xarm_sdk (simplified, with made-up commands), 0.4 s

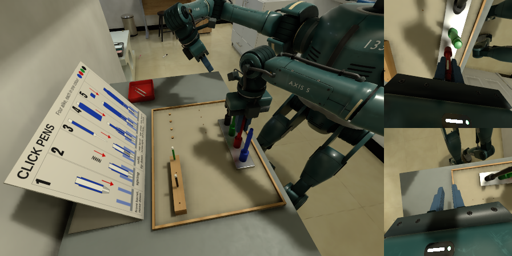R 355 -312 180, -51 15 -85, 28 96 0, 20. L 419 -43 110, 1 0 -100, -92 39 -1, 13. Base. Camera 737 210 503, -34 -61 -72, -85 52 -3
right.set_servo_cartesian([355.1, -312.1, 180.4, -179.9, -31.9, 163.4])
right.set_gripper_position(153)
left.set_servo_cartesian([418.7, -43.1, 109.8, -179.6, 0.1, -112.7])
left.set_gripper_position(101)
base.move(0.0, 0.0, 0.0)

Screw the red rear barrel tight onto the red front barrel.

right.set_servo_cartesian([355.2, -312.0, 180.5, -180.0, -31.9, 163.5])
left.set_servo_cartesian([418.7, -43.0, 109.9, -179.5, 0.3, -163.1])
left.set_gripper_position(61)
